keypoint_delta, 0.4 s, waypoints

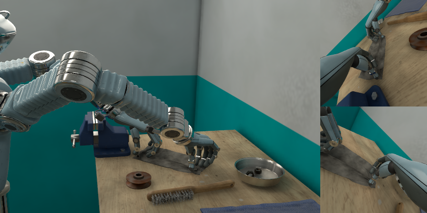R 128 477 1005, 0 100 0, 62 0 78, 25, tips 16 68 126, 25 109 127, 6 109 127, -11 110 122, -28 113 106. L -50 479 1096, -8 100 0, -100 -8 -3, 29, tips 16 -66 127, 25 -111 127, 7 -112 127, -11 -112 122, -27 -115 106. Camera 500, 1 27 96, 100 -3 0

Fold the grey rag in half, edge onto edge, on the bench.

R500447500502501504497501497t500501500i500500500m500500500r500500500l500499500 L500446499495500501504501501t500500500i500500500m500501500r500500500l500500500
